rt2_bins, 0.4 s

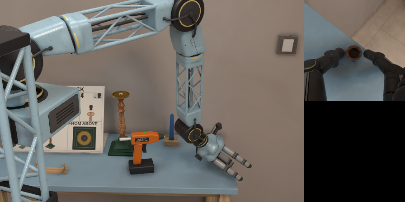R 706 -448 41, 57 -40 -71, -57 -82 0, 42, tips 0 -34 176, 30 123 158, 0 31 178, -30 123 158. Camera -658 -627 878, 87 31 -39, 34 -94 0

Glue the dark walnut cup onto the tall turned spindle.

0 128 128 128 128 128 128 205 128 134 128 128 128 128 128 120 128 128 128 128
